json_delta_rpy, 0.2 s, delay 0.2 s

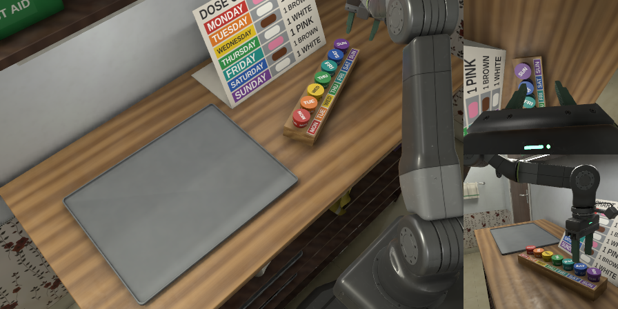R 580 -439 986, 0 0 -100, -94 -34 0, 58. Base. Camera 45 540 1856, 44 -39 -81, -68 -74 -2

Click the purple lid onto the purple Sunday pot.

{"arm": {"position": {"x": -13.5, "y": 0.1, "z": 4.1}, "grip": 0.69}}
